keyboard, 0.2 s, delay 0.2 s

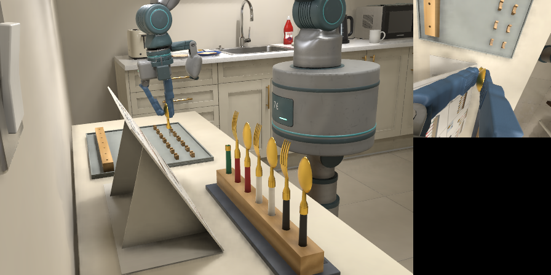R -118 269 1096, 7 100 4, 97 -8 23, 9. Base. Camera 444, -1 30 95, 100 4 0

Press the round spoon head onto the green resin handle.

> d33 r7 s32 q1 j1 x9
